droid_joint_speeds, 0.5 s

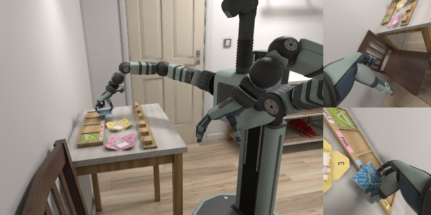R joints 115 67 67 65 57 -9 -86, 561 -517 56, 0 3 -100, 100 -4 0, 38, tips 13 5 98, 13 73 98, 5 37 56, -8 35 49. L joints 165 66 44 108 65 -32 -81, 436 303 202, -1 0 -100, -77 64 1, 81, tips 13 10 103, 18 -89 104, 3 -89 105, -11 -90 102. Torso joints 590. Base. Camera 821 741 476, -42 -85 -31, -89 45 -3

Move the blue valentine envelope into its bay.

[-0.24, -0.52, -0.03, -0.58, -0.12, 0.01, 0.36, 0.72, 0.000, 0.000, 0.000, 0.000, 0.000, 0.000, 0.000, 0.000, 0.000, 0.000, 0.000, 0.000, 0.01, 0.00, 0.00, 0.01, 0.00, 0.00, 0.00, 0.00, 0.000, 0.000, 0.000, 0.000, 0.000, 0.000, 0.000, 0.000, 0.000, 0.000, 0.000, 0.000, 0.001, 0.000, 0.000, 0.000]
